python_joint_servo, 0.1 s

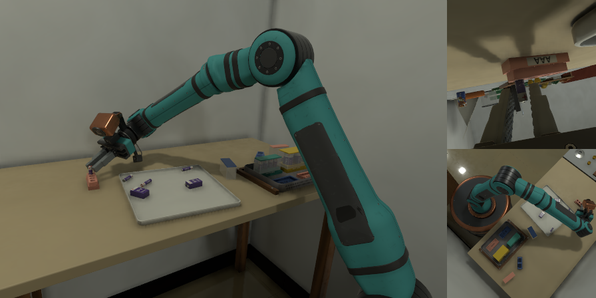R joints -31 28 91 64 82 -119, 647 584 44, -54 71 -45, -80 -60 0, 19. Camera -243 541 367, 88 -37 -29, -37 -93 6
arm.servo_j([-0.543, 0.494, 1.595, 1.113, 1.424, -2.080])
arm.gripper.move(0.019)

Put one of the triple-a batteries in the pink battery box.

arm.servo_j([-0.543, 0.494, 1.594, 1.112, 1.425, -2.079])
arm.gripper.move(0.024)
